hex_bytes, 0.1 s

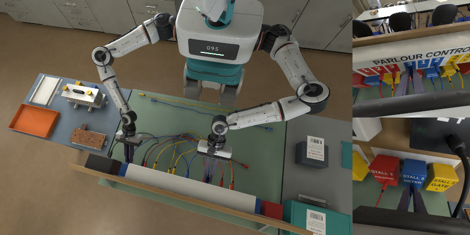R -372 1031 157, -18 70 -69, -97 0 25, 13. L 40 871 51, -18 71 -68, -97 0 25, 13. Base. Camera 1096, -10 93 36, 99 11 0

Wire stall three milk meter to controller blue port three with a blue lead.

7F9803802800800800C8D7FE805807800800800C8C800800800
